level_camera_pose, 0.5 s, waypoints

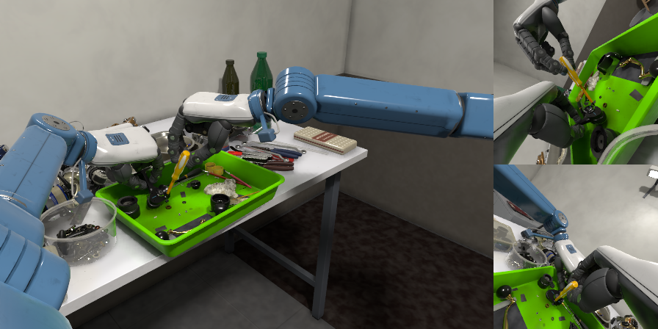R -133 352 747, -46 87 19, -84 -50 22, 0, tips 22 53 176, 33 81 178, 8 65 172, -14 61 80, -31 59 72. L -239 441 805, 1 84 54, -81 32 -49, 0, tips 24 -53 176, 25 -80 177, 9 -64 89, -14 -61 79, -31 -59 73. Camera 492, 0 44 90, 100 0 0
R467588437454587519416450522000t500500500i500500500m500500500r500500500l500500500 L440610451501584554419532451000t500500500i500500500m500500500r500500500l500500500

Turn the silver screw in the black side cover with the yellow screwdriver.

R466589437455588517411455497000t505519494i496480492m500499500r499500500l501500500 L440612451501584554419532451000t504477492i503526489r499500500l501500500
